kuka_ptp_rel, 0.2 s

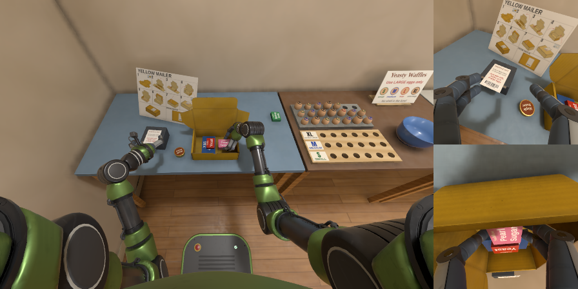R joints -8 15 94 17 -65 -163, 617 -53 866, 0 46 -89, -100 -1 0, 52, tips 0 -36 146, 12 33 147, -12 33 147. L joints 24 -12 136 52 -75 69, 529 302 1017, 84 19 -51, 25 -96 6, 82, tips 0 50 145, 12 -49 146, -12 -50 146. Torso joints 597. Base. Camera 104 0 1592, 57 0 -82, 0 -100 0

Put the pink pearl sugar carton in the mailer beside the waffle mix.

R: PTP_REL {A1 2.86, A2 -0.16, A3 3.80, A4 1.86, A5 -2.74, A6 7.87}
R: GRIP(57.1)
R: SET_thumb({thumb_x 0.0, thumb_y -3.2, thumb_z 0.2})
R: SET_index({index_x 0.0, index_y 2.7, index_z 0.2})
R: SET_middle({middle_x 0.0, middle_y 2.7, middle_z 0.2})
L: PTP_REL {A1 -7.23, A2 9.20, A3 -7.70, A4 -4.50, A5 -11.19, A6 10.76}
L: GRIP(83.1)
